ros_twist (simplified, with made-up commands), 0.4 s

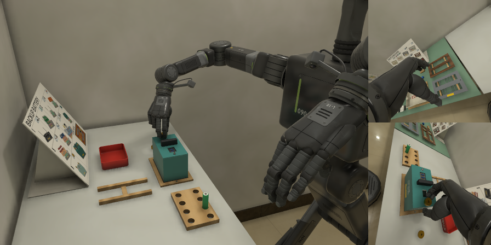R 397 -376 124, -1 -1 -100, 61 79 -1, 32, tips 15 23 124, 24 70 126, 6 71 125, -10 41 64, -22 40 58. L 417 281 340, 0 0 -100, -100 0 0, 96, tips 15 12 123, 21 -106 124, 4 -106 125, -13 -107 122, -28 -104 102. Base. Camera 751 561 627, -38 -82 -42, -91 42 0

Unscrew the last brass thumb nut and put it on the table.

right_twist: {linear: {x: -0.003, y: -0.001, z: 0.000}, angular: {x: -0.01, y: 0.02, z: -1.46}}
right_gripper: {position: 0.033}
right_thumb: {thumb_x: 0.000, thumb_y: 0.000, thumb_z: 0.000}
right_index: {index_x: 0.000, index_y: 0.000, index_z: 0.000}
right_middle: {middle_x: 0.000, middle_y: 0.000, middle_z: 0.000}
right_ring: {ring_x: 0.000, ring_y: 0.000, ring_z: 0.000}
right_little: {little_x: 0.001, little_y: -0.002, little_z: 0.003}
left_twist: {linear: {x: -0.001, y: 0.000, z: 0.000}, angular: {x: 0.00, y: 0.00, z: 0.00}}
left_gripper: {position: 0.096}
left_thumb: {thumb_x: 0.000, thumb_y: 0.000, thumb_z: 0.000}
left_index: {index_x: 0.000, index_y: 0.000, index_z: 0.000}
left_middle: {middle_x: 0.000, middle_y: 0.000, middle_z: 0.000}
left_ring: {ring_x: 0.000, ring_y: 0.000, ring_z: 0.000}
left_little: {little_x: 0.000, little_y: 0.000, little_z: 0.000}
cmd_vel: {linear: {x: 0.000, y: 0.000}, angular: {z: 0.000}}
